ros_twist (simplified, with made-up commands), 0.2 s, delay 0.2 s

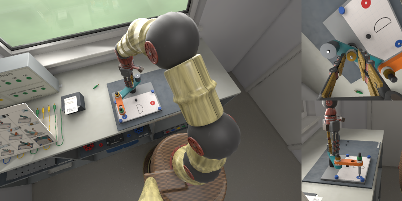R 546 263 125, 0 1 -100, -93 36 0, 36. Camera 40 188 875, 44 -5 -90, -10 -99 0

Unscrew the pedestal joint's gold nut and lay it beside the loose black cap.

twist: {linear: {x: 0.005, y: 0.001, z: 0.000}, angular: {x: -0.02, y: -0.02, z: -2.08}}
gripper: {position: 0.036}
